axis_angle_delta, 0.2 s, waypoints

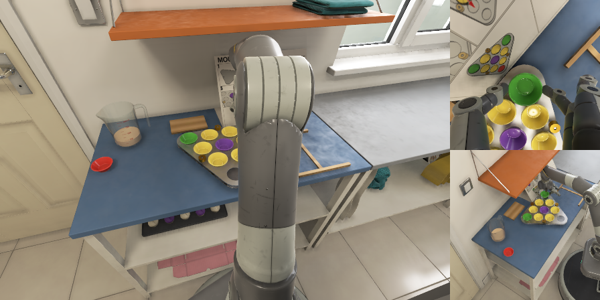R 556 -331 821, 5 -19 -98, -92 -38 3, 66, tips 0 -45 176, 30 111 168, 0 44 178, -30 112 167. Base. Head -31 42. Camera 12 113 1300, 63 -38 -67, -52 -86 0

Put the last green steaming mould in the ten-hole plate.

position: 0.1 0.1 0.0; rotation: -0.47 -0.87 0.18 0.4; gripper: 5.2; thumb: 0.0 0.3 0.0; index: 0.0 0.6 -0.5; middle: 0.0 -0.4 0.0; ring: 0.0 0.0 0.0
base: 0.0 0.0 0.0
head: 0.1 0.0
